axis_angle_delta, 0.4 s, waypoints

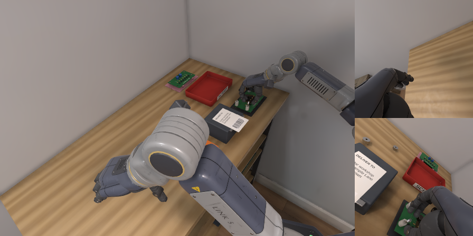R 336 -412 73, 0 0 -100, 92 -40 0, 23, tips 15 28 124, 24 65 126, 6 66 126, -10 40 66, -21 39 59. L 553 154 276, 0 0 -100, -100 0 0, 96, tips 15 12 123, 21 -106 124, 4 -106 125, -13 -107 122, -28 -104 102. Base. Camera 375 325 697, 26 -66 -71, -96 -28 -9

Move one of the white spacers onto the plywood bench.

right position: 0.0 0.0 -3.6; rotation: -0.59 -0.76 -0.27 0.1; gripper: 2.3; thumb: 0.0 0.0 0.0; index: -0.1 0.0 0.0; middle: 0.0 0.0 0.0; ring: 0.0 0.0 0.1; little: 0.1 0.0 0.0
left rotation: -0.33 -0.95 0.02 0.1
base: 0.0 0.0 0.0
